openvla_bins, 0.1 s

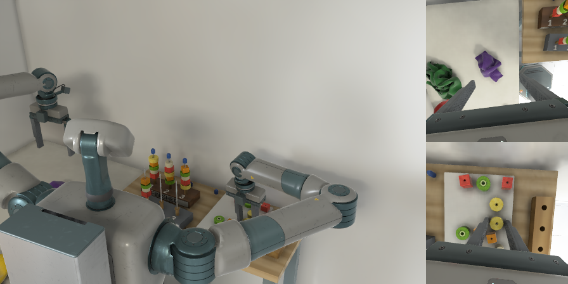R 121 277 1683, 9 79 61, 83 28 -48, 48. L -563 21 1720, -1 87 49, 92 20 -35, 128. Base. Camera 1090, 1 -87 -49

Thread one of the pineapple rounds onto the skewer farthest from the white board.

128 128 128 128 128 128 66 128 128 128 128 128 128 255 128 128 128
